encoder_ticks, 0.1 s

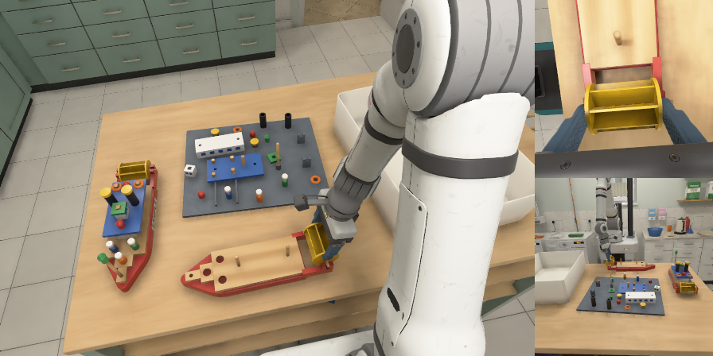R joints 9 23 141 33 22 -130, 388 -5 90, 0 20 -98, 100 2 0, 79. Torso joints 568. Base. Camera 49 156 796, 60 -8 -79, -18 -98 -5
2147,2306,3649,2418,2295,564,79,568,0,0,2048

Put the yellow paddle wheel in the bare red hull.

2148,2309,3649,2423,2291,558,66,568,0,0,2048
